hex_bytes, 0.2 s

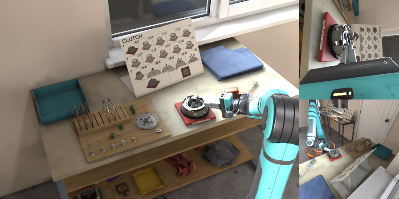R 237 1028 1167, -86 26 45, -23 -97 12, 0. Camera 1103, -2 65 76, 100 2 0

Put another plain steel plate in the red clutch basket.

8007F5807800800800FFC
